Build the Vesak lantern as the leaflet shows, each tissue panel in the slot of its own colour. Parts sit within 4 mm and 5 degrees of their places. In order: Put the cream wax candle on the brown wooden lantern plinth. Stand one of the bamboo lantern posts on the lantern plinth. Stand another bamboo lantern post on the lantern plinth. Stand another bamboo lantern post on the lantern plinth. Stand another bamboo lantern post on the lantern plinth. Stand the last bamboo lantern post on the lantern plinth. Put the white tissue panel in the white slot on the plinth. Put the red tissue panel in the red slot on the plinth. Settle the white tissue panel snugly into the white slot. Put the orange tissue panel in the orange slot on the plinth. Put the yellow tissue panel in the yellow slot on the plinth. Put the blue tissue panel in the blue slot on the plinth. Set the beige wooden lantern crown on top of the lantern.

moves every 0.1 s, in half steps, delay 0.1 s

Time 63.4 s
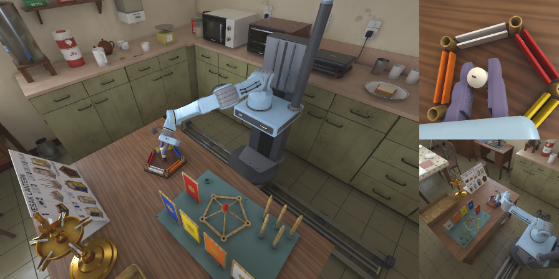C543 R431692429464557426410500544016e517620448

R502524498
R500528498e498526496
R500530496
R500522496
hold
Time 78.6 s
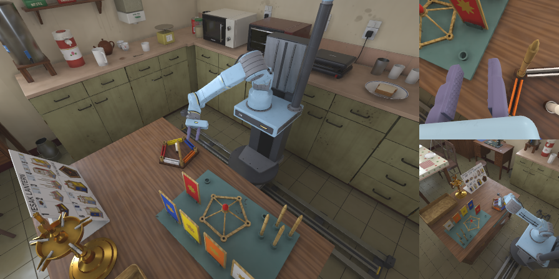C543 R476663423485551415402500518032e545586449

R584498428500484500500e563494486
R579498426500484498500e561496486
R579500426500484498500e559502486
R579500424500484500500e559504488
R579500426500484500500e557506491
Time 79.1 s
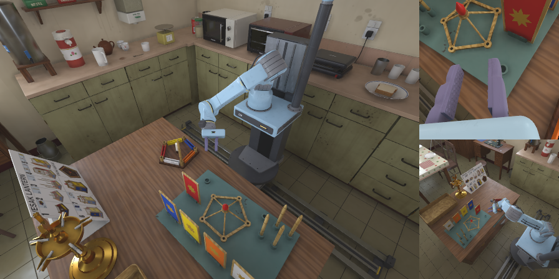C543 R498663403499551414400501502032e562585445

R577500426500484500500e553508491
R577500426500484500500e549508491
R577498424500484500500e547510491
R575498425500484500500e543514492
R577498424500484500500e541516492
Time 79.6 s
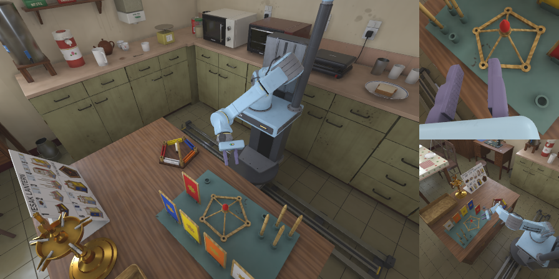C543 R518662384511551415401501488032e577588442

R577498426500484500500e539518492
R577498426500484500500e535520491
R575500427498484500500e529522491
R577500424498484500500e527526489
R577498426500484500500e523526490
